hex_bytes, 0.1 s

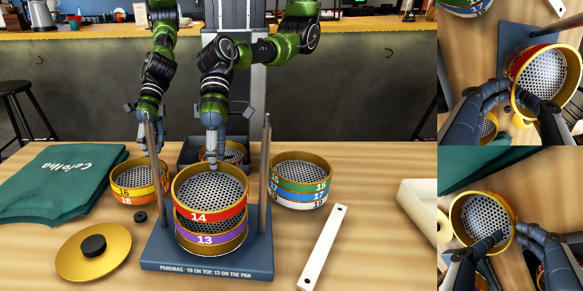R -206 397 708, -6 98 -21, 29 21 93, 21, tips 0 -20 145, 12 18 147, -12 18 147. L -19 336 529, -2 98 -21, -12 -22 -97, 0, tips 0 9 145, 12 -7 145, -12 -7 146. Base. Camera 485, -1 48 88, 100 3 0

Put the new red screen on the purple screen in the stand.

800800800800800800D508008008008008008008008008007F37FB8637F97E87FEFFF800800800800800800800800800800800800
